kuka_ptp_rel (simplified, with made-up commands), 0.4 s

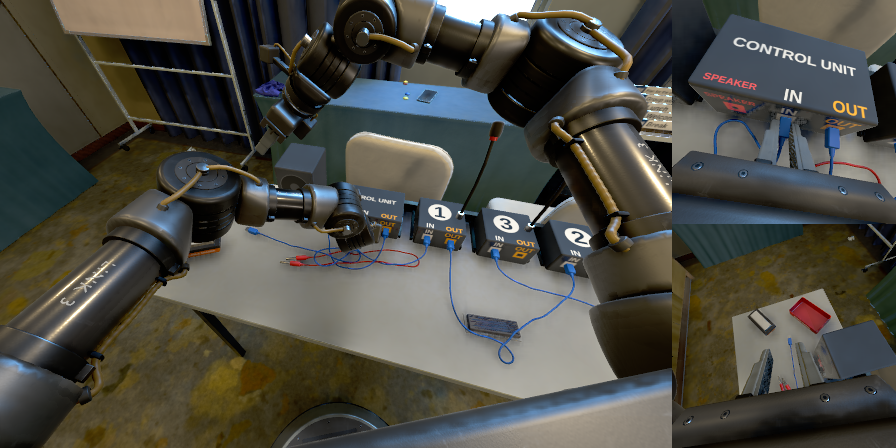R joints 105 15 -84 87 -59 3 -73, 618 50 332, 32 58 -75, 88 -48 0, 33. L joints 86 -15 -115 74 -45 -37 -30, 598 -163 50, 64 -28 -72, -40 -92 0, 15. Torso joints 696. Base. Head -9 48. Camera 128 -12 610, 66 -11 -74, -16 -99 0

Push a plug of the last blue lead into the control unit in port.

R: PTP_REL {A1 0.02, A2 0.00, A3 0.01, A4 0.06, A5 -0.02, A6 -0.03, A7 0.05}
L: PTP_REL {A1 0.00, A2 0.02, A3 0.04, A4 0.24, A5 -0.07, A6 -0.21, A7 0.13}
L: GRIP(29.7)
SET_base({forward -0.4, left 0.0, turn_left 0.04})
